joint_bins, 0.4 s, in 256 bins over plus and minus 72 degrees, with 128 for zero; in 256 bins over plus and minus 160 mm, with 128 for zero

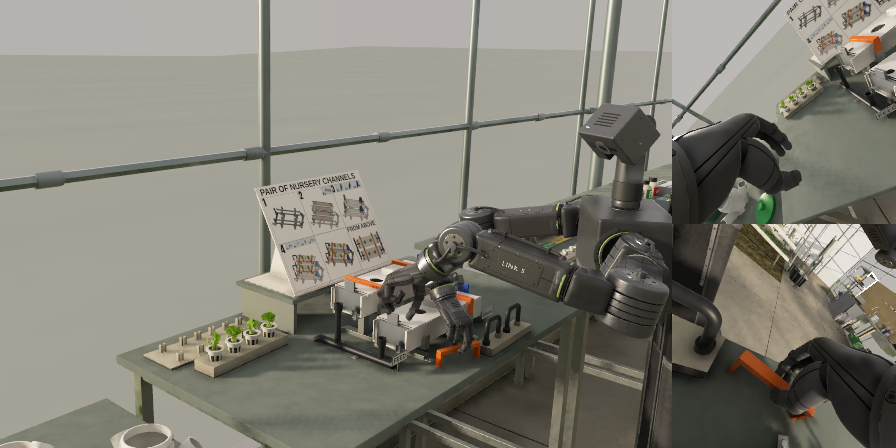R joints 80 17 -94 90 115 -63 -66, 402 69 861, -1 1 -100, -64 77 2, 11, tips 13 28 104, 20 51 105, 5 52 105, -8 34 52, -17 33 48. L joints 115 82 -102 104 95 -57 2, 521 379 1056, 13 -5 -99, -93 34 -14, 27, tips 13 -20 104, 20 -59 105, 6 -59 105, -8 -34 55, -18 -33 50. Torso joints 673. Base. Camera 415 1665 1545, 17 -95 -24, -98 -18 2

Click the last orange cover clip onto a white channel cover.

128 128 128 128 128 128 128 0 128 128 128 128 128 128 128 128 128 127 128 126 128 128 125 128 128 128 128 128 128 128 86 128 128 128 128 128 128 128 128 128 128 128 128 128 128 128 128 128 128 128
